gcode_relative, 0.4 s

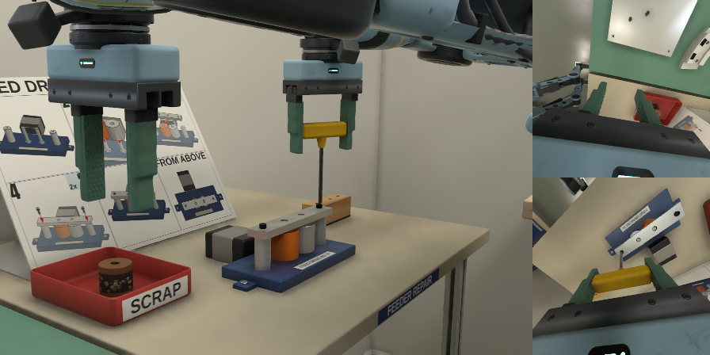R 470 -55 171, 0 0 -100, 45 89 0, 79. L 434 390 181, 1 0 -100, 100 -6 1, 50. Base. Camera 55 748 289, 53 -83 -19, -84 -54 0

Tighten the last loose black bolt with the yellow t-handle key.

T1 G91 G1 X1.2 Y-0.3 Z-0.4 A0.1 B-0.1 C47.6 S69.3
